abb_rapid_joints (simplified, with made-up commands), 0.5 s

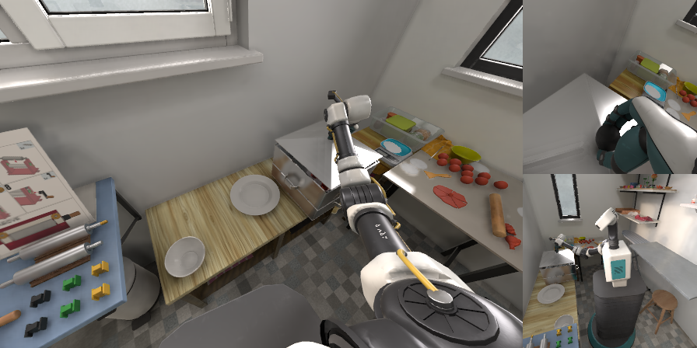R joints 51 37 65 9 -79 56, 604 -597 909, 27 13 -95, 38 -92 -2, 26, tips 14 20 124, 24 66 125, 6 57 125, -10 43 55, -22 42 51. Torso joints 261. Base. Head -22 42. Camera 123 -38 1357, 61 -28 -74, -37 -93 4
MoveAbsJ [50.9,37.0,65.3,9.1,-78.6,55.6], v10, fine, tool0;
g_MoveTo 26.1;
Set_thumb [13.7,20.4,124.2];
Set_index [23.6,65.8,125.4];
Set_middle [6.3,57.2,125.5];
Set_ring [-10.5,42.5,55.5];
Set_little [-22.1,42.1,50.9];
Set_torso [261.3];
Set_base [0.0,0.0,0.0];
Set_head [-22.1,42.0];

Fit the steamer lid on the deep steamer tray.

MoveAbsJ [50.3,37.0,65.1,9.2,-77.8,55.9], v20, fine, tool0;
g_MoveTo 11.1;
Set_thumb [15.7,33.5,122.2];
Set_index [22.6,58.2,123.5];
Set_middle [6.1,52.7,123.6];
Set_ring [-9.8,42.1,55.8];
Set_little [-21.7,42.0,50.9];
Set_base [0.1,0.0,0.0];
Set_head [-22.0,42.0];
